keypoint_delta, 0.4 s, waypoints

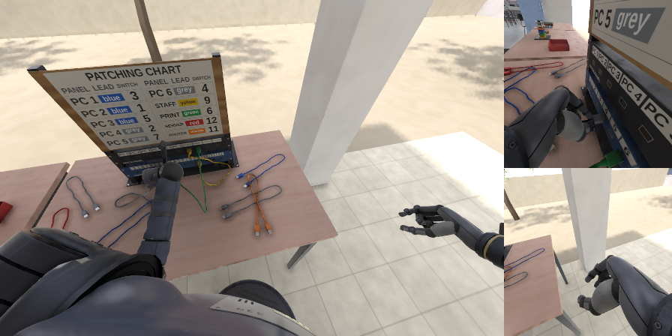R 443 468 198, -58 76 29, 45 0 90, 17, tips 15 25 124, 15 69 126, 6 43 74, -10 40 66, -22 39 60. L -407 580 464, -16 76 63, 97 0 24, 0, tips 14 -39 123, 16 -56 125, 7 -44 70, -10 -40 62, -21 -40 55. Base. Head 18 50. Camera 1461, 0 76 65, 100 0 0

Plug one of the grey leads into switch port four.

R501500498499500501499499501t500500500i500500500m500500500r500500500l500500500 L502500514506499504498499502t504480492i505524489m500500496r500499496l500500498 B500500500
